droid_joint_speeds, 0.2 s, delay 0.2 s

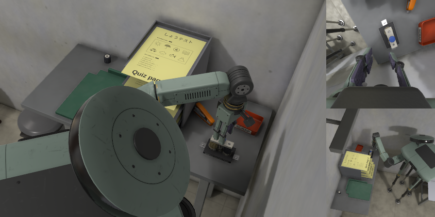R joints -103 110 71 109 64 100 54, 534 292 978, 0 -1 -100, 92 40 0, 44. Torso joints 596. Base. Camera 43 -373 1982, 24 62 -75, 95 -31 5

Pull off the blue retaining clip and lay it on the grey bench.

[0.04, 0.03, 0.18, -0.15, 0.07, -0.12, -0.52, 0.63, 0.000, 0.000, 0.000, 0.00]
